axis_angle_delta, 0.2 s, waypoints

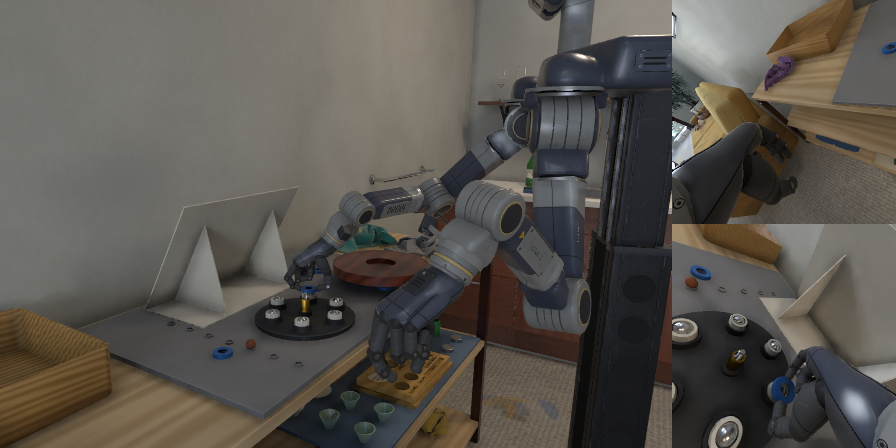R 584 34 48, 0 1 -100, 98 18 0, 20, tips 17 22 107, 17 70 107, 6 44 66, -10 41 59, -21 41 53. L 314 525 138, 0 -1 -100, -82 -57 1, 25, tips 14 -26 125, 23 -67 126, 7 -67 126, -9 -40 66, -21 -39 59. Base. Camera 269 1132 455, 22 -96 -20, -97 -22 1

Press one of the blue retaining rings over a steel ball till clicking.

right position: 0.1 0.1 -0.9; rotation: 0.68 -0.58 0.44 0.1; gripper: 0.5; thumb: 0.0 0.3 -0.1; index: 0.0 -0.3 -0.1; middle: 0.0 0.0 0.0; ring: 0.0 0.0 0.0; little: 0.0 0.0 0.0
left position: 0.0 0.0 0.0; thumb: 0.0 0.0 0.0; ring: 0.0 0.0 0.0; little: 0.0 0.0 0.0
base: 0.0 0.0 0.0
